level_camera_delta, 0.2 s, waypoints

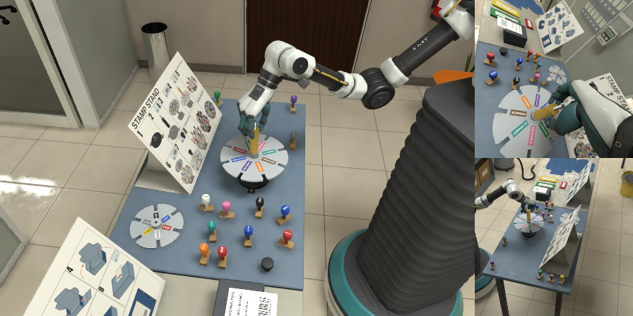R 43 685 796, -1 100 1, -74 0 -67, 27, tips 15 26 124, 24 67 125, 6 67 125, -10 41 60, -22 41 54. Base. Camera 888, -1 71 71, 100 1 0

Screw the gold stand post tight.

R500500501499446499501t500500500i500500500r500500500l500500500 B500500500
